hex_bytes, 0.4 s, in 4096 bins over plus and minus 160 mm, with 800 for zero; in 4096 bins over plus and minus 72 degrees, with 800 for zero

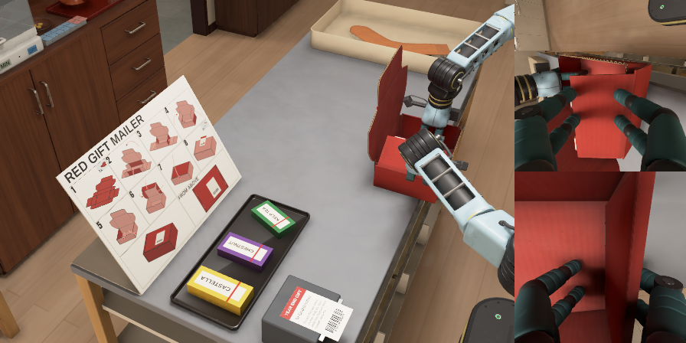R 461 903 1198, 3 100 9, 45 -10 89, 42, tips 19 -30 132, 19 28 131, -19 28 131, -19 -28 131. L 384 808 997, 32 67 67, -29 75 -60, 43, tips 18 24 130, 19 -36 132, -19 -34 132, -19 26 130. Base. Camera 1764, -1 64 77, 100 1 0

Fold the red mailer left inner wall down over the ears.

8087FA8038008008009547F48117F78008008008008008008007F47F77F28959455D1801804A5080783280D8008287FB8008127FB80082180C801801801
